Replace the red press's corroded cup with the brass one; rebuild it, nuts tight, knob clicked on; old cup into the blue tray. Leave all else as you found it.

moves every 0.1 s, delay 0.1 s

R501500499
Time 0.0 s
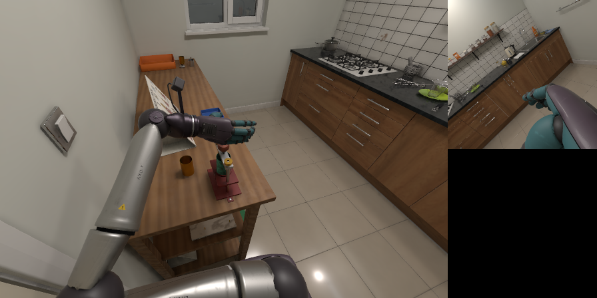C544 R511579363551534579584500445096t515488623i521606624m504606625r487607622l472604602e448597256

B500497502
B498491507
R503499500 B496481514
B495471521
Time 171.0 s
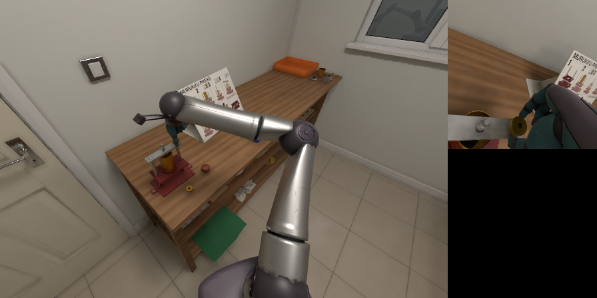C544 R454616382500600500465500594019t513523625i518570625m507544569r490542562l479541557e552579338

Rt486508499i513492499
Rt496510499i505491499
Rt506513499i496488498
Rt512515498i492486496
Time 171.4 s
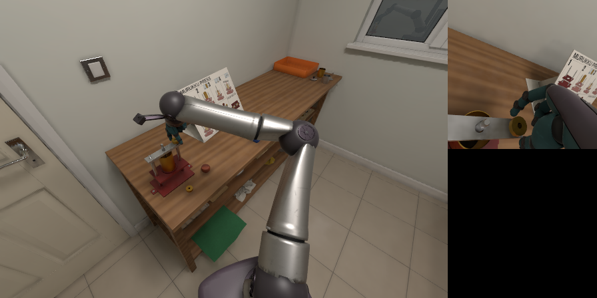C544 R454616382500600500465500594003t500534624i532560625m507544569r490542562l479541557e552579338

Rt513509499
Ri493489496
Rt512509499i492489496
Rt513510498i492489495
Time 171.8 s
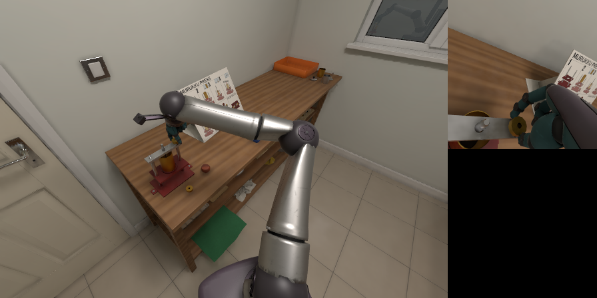C544 R454616382500600500465500594005t503532625i529561625m507544569r490542562l479541557e552579338

Rt514511497i492489495
Rt514512496i492488495
Rt514514495i493487495
Rt512516495i495485495
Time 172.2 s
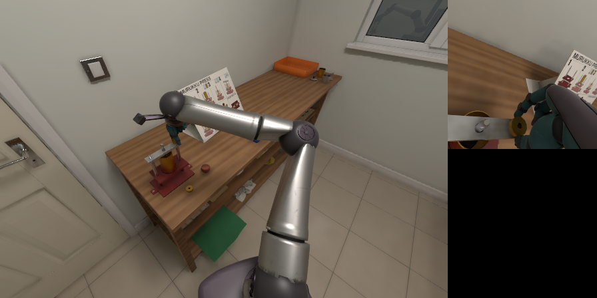C544 R454616382500600500465500594012t509528625i521565625m507544569r490542562l479541557e552579338

Rt510517495i498485495
Rt504500500i498501500
Rt502497499i499503500
Rt501496499i499505500
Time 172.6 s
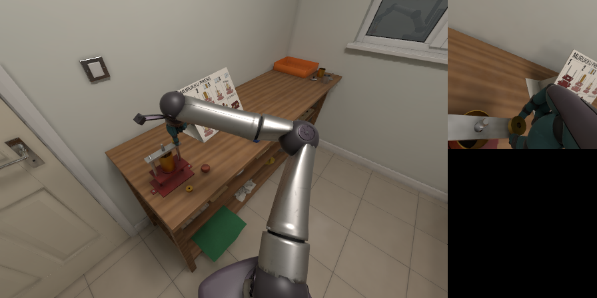C544 R454616382500600500465500594016t516525625i515568625m507544569r490542562l479541557e552579338

Rt497497499i502503499
Rt490500500i509500500
Rt484504500i515496500
Rt484508500i515492500
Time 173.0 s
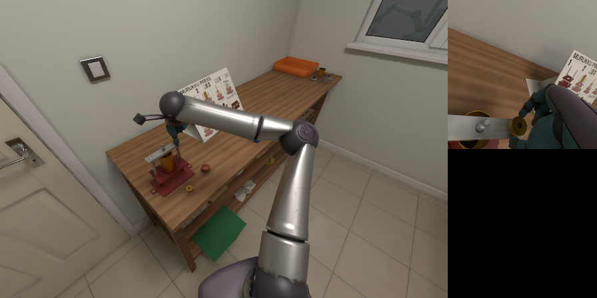C544 R454616382500600500465500594018t507524624i524569625m507544569r490542562l479541557e552579338

Rt491509500i508491499
Rt502512500i499489499
Rt510514499i493486497
Rt512514498i492486496
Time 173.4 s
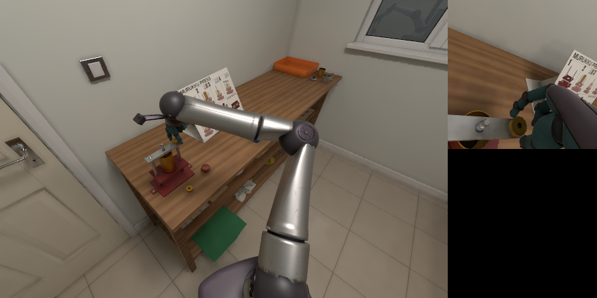C544 R454616382500600500465500594003t500534625i531560625m507544569r490542562l479541557e552579338

Rt513509499i493489496
Ri493489496
Rt513509498i492489495
Rt514510497i492489495
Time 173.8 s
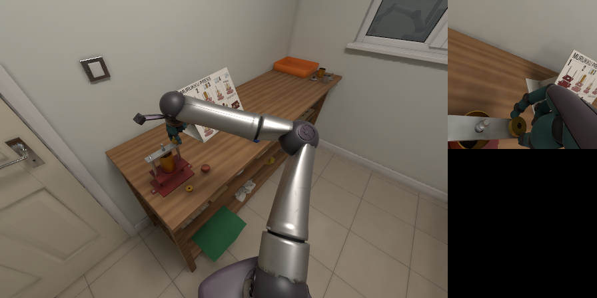C544 R454616382500600500465500594006t503532625i528561626m507544569r490542562l479541557e552579338

Rt514511496i492488494
Rt514513496i493487495
Rt513515495i494486495
Ri496485495
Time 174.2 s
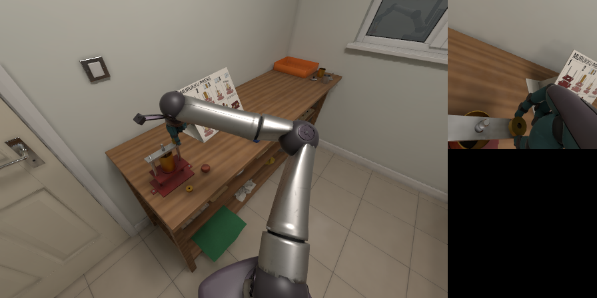C544 R454616382500600500465500594012t510528625i520565625m507544569r490542562l479541557e552579338

Rt509517495
Rt503498500i498502500
Rt502496500i499505500
Rt500496500i500505500
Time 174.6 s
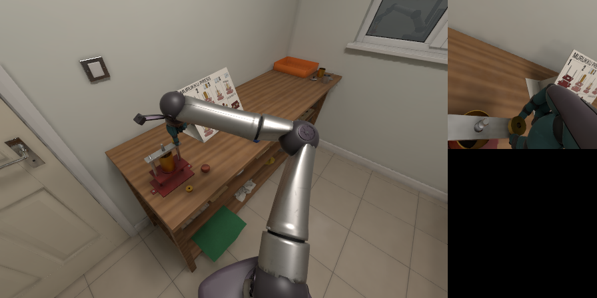C544 R454616382500600500465500594015t516526625i515567625m507544569r490542562l479541557e552579338

Rt493498500i506502500
Rt486502500i513498500
Rt483507500i516493500
Rt488509499i512491499
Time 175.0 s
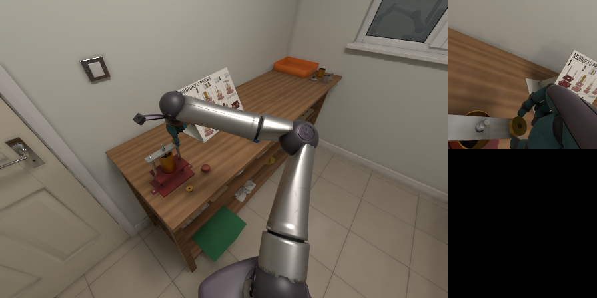C544 R454616382500600500465500594018t506524625i525569625m507544569r490542562l479541557e552579338

Rt498511499i503490499
Rt508513499i495488497
Rt512514498i492486496
Rt513509499i493489496
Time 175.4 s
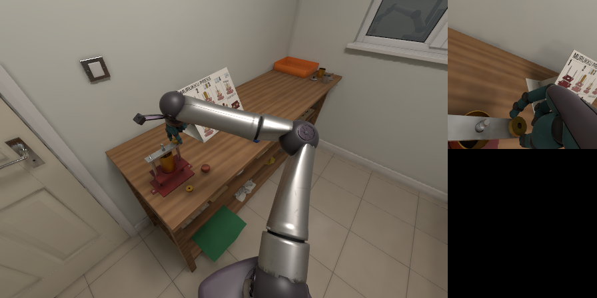C544 R454616382500600500465500594003t501534624i531559625m507544569r490542562l479541557e552579338

Ri493489496
Rt513509499i492489496
Rt513510497i492489495
Rt514511497i492489495
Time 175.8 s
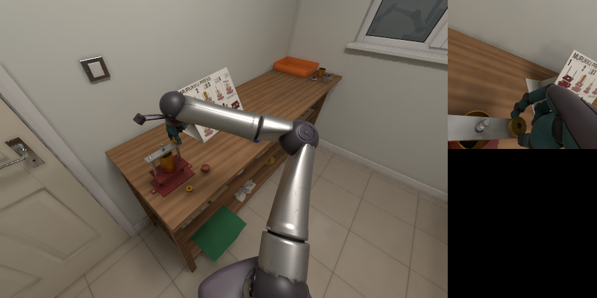C544 R454616382500600500465500594006t503532625i528561625m507544569r490542562l479541557e552579338

Rt514512496i492488495
Rt515513496i493487495
Ri494486495
Rt513516495
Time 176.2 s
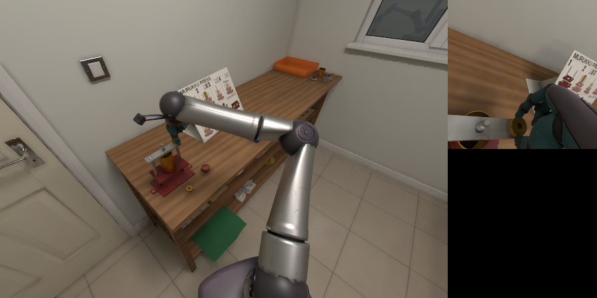C544 R454616382500600500465500594012t510528625i518565625m507544569r490542562l479541557e552579338

Rt507499500i497501500
Rt506496500i498504500
Rt505496500i499505500
Rt498497500i504503500
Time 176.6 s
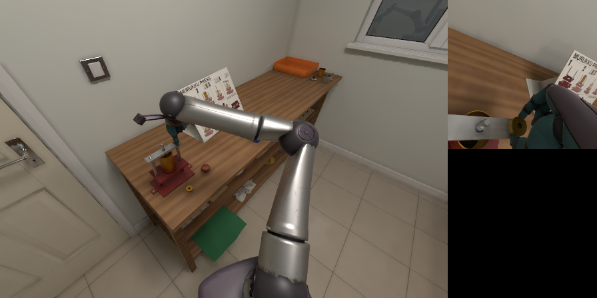C544 R454616382500600500465500594017t516525625i515569625m507544569r490542562l479541557e552579338

Rt489501500i511499500
Rt483505500i516494500
Rt484508500i514492500
Rt493509499i506491499
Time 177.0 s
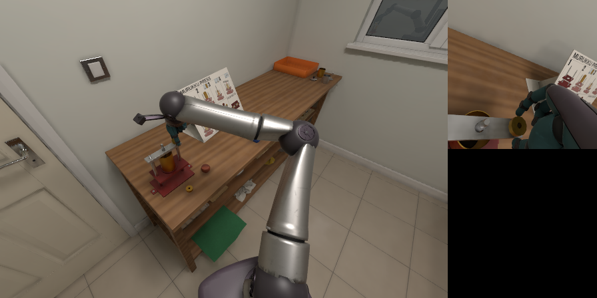C544 R454616382500600500465500594015t503526625i529567626m507544569r490542562l479541557e552579338

Rt504512499i497489498
Rt511515498i492486496
Rt513509499i492488496
Ri493489496
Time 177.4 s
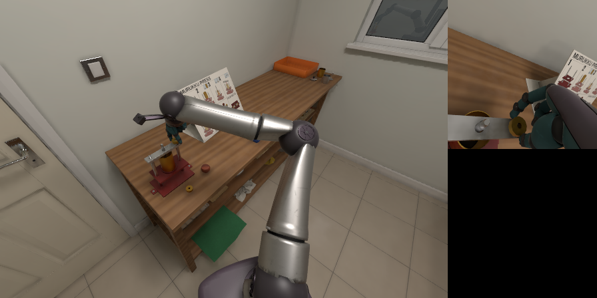C544 R454616382500600500465500594003t501534624i531560625m507544569r490542562l479541557e552579338

Rt513509499i493489496
Rt513509498i493489495
Rt514510497i492489495
Rt515511497i492488495
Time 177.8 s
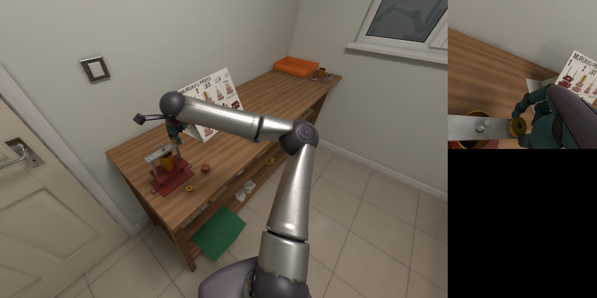C544 R454616382500600500465500594006t503532624i526562625m507544569r490542562l479541557e552579338

Rt516512496i492487495
Rt517513496
Ri496486495
Rt510497501i496501500
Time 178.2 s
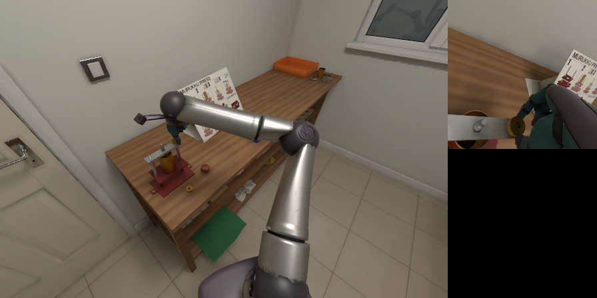C544 R454616382500600500465500594008t509531624i515564625m507544569r490542562l479541557e552579338

Rt508494500i498505500
Rt507492500i499507500
Rt502496500i502504500
Rt492499500i508501500
